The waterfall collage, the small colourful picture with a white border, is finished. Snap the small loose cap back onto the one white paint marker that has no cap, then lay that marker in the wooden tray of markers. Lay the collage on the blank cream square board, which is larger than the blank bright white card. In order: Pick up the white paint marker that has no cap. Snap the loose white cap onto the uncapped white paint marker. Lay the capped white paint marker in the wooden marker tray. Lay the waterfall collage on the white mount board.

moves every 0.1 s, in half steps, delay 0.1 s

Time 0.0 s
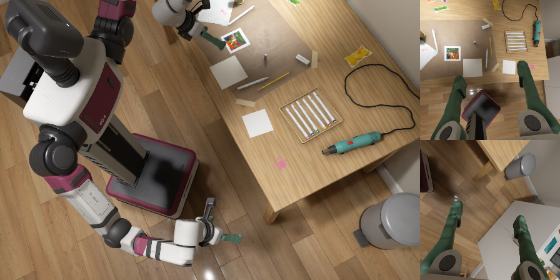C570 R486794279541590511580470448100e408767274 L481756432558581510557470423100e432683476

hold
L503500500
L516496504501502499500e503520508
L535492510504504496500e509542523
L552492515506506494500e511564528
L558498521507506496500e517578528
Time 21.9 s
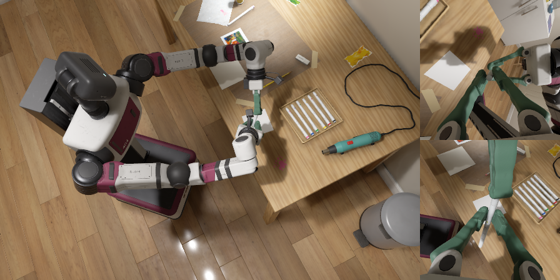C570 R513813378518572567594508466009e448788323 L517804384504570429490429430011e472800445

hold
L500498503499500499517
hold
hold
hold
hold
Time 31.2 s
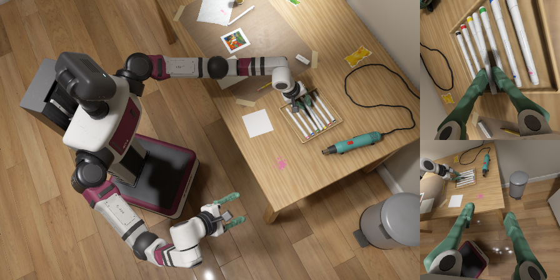C570 R498780295566561543519541411060e424792266 L567840406552585491419546465009e480793426

hold
hold
hold
hold
hold
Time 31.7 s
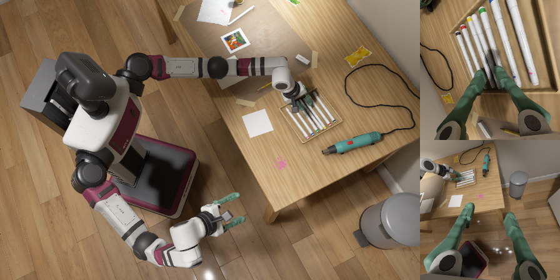C570 R498780295566561543519541411060e424792266 L567840406552585491419546465018e480793426

hold
hold
R500498500 L500498500
R500490500e501490501 L500490500e500490500
R500478500e500478500 L499476501e500478500
R499464501e500466500 L499464501e500466500
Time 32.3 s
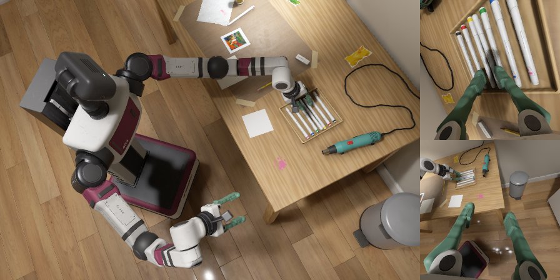C570 R498779295566561543519541411060e424791266 L567839406552585491419546465018e480792426

R499456501e501456501 L499456501e500460500
R499448501e503450500 L500448500e500456500
R500448500e503450500 L500448500e500456500
R500456500e500456500 L499456499e500458500
R499456499e500456500 L499458499e500458500
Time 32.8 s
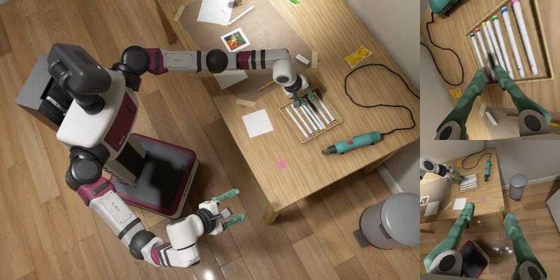C570 R498765295566561543520541411060e425776266 L567825407552585491419546465018e480779426

R499456499e500458500 L500458500e501458499
R500460500e500462500 L500460500e501460499
R500464500e500462500 L500462500e500462500
R500464500e500464500 L500464500e500462500
R500464500e500464500 L500464500e500462500
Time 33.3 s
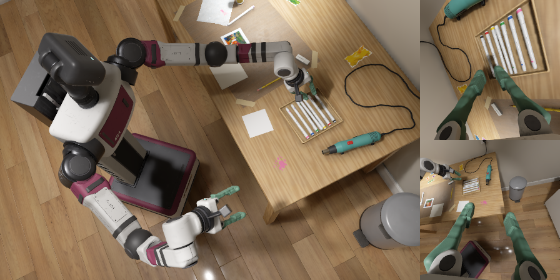C570 R498754295566561543520541411060e425765266 L567814407552585491419546465018e480768426

R500464500e500464500 L499464499e500462500
R499460501e500460500 L499460499e500460500
R499458501e500458500 L499458501e500460500
R500458500e500458500 L499458501e500458500
R500464500e497462500 L500466500e500458497
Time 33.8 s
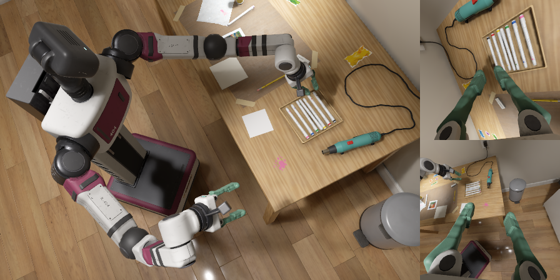C570 R498743295566561543519541411060e425754266 L567803407552585491419546465018e480757426

R500476500e497474500 L500476500e500466497
R500490500 L500488500e500484497
hold
hold
R500498500
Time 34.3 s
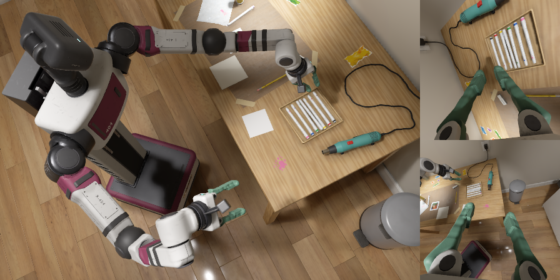C570 R498739295566561543519541411060e424751266 L567799406552585491419546465018e480752426

hold
L499498501500498500512
L490502513494490503500
L478510528486478506500
L472514540480472506500
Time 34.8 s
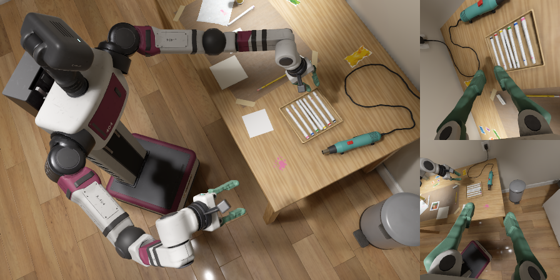C570 R498739295566561543519541411060e424751266 L566799407552585491419545461019e480753427

L471516544480470506500
L469516543480470506500
L468514541480470506500
L469514540480470506500
L471514541480470506500
